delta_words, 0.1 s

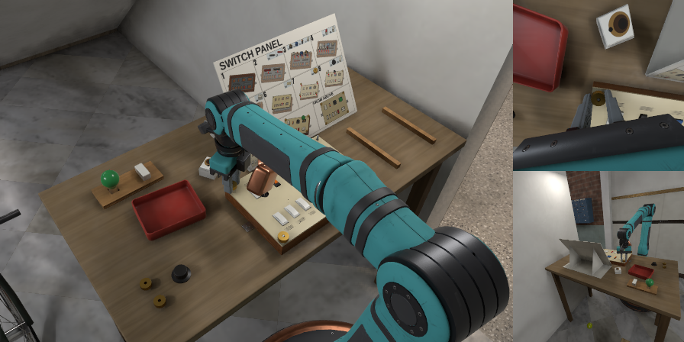R -47 815 732, 0 100 0, 48 0 88, 24. Base. Camera 1710, 1 72 69, 100 -2 0

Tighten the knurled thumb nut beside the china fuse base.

R right 0 cw 15 close 9 B500500500
